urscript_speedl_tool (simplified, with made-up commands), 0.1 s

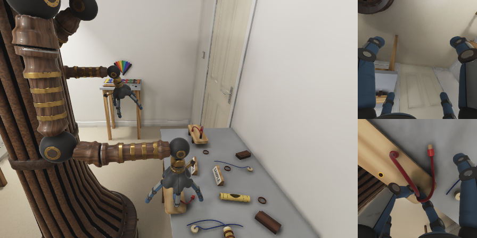R 29 708 596, 0 100 0, 9 0 -100, 9, tips 0 -14 178, 116 0 177, 0 15 178, -124 0 173. L -343 567 1289, 19 94 29, -94 8 34, 195, tips 0 110 179, 110 0 179, 0 -110 179, -110 0 179. Base. Camera 757, 3 45 89, 100 -6 0

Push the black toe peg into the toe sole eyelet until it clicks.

right: speedl(in_tool([0.036, -0.001, 0.015, 0.00, 0.00, 0.00]), a=5)
right: rq_move(255)
right: set_thumb([0.000, 0.000, 0.000])
right: set_index([0.000, 0.000, 0.000])
right: set_middle([0.000, 0.000, 0.000])
right: set_ring([0.000, 0.000, 0.000])
left: speedl(in_tool([0.000, 0.000, 0.000, 0.00, 0.00, 0.00]), a=5)
left: rq_move(0)
left: set_thumb([0.000, 0.000, 0.000])
left: set_index([0.000, 0.000, 0.000])
left: set_middle([0.000, 0.000, 0.000])
left: set_ring([0.000, 0.000, 0.000])
set_base([0.000, 0.000, 0.00])
